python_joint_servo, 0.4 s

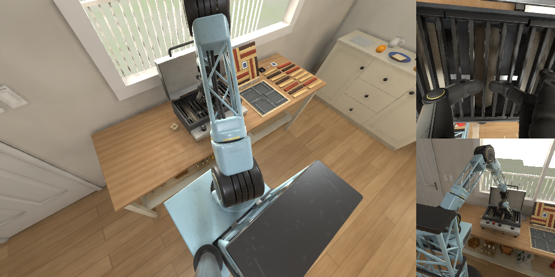R joints 21 43 -9 102 7 33 60, 656 -327 168, 1 -6 -100, -5 -100 6, 12, tips 0 -19 158, 30 115 165, 0 16 160, -30 115 165. Torso joints 599. Base. Camera -5 162 956, 42 -32 -85, -60 -80 0
arm.servo_j([0.359, 0.752, -0.164, 1.785, 0.115, 0.581, 1.046])
arm.gripper.move(0.012)
arm.move_thumb(0.000, -0.019, 0.158)
arm.move_index(0.030, 0.115, 0.165)
arm.move_middle(0.000, 0.016, 0.160)
arm.move_ring(-0.030, 0.115, 0.165)
torso.move(0.599)
base.move(0.000, 0.000, 0.000)

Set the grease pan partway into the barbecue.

arm.servo_j([0.356, 0.718, -0.168, 1.788, 0.109, 0.612, 1.040])
arm.gripper.move(0.016)
arm.move_thumb(0.000, -0.020, 0.157)
arm.move_index(0.030, 0.124, 0.158)
arm.move_middle(0.000, 0.018, 0.160)
arm.move_ring(-0.030, 0.124, 0.158)
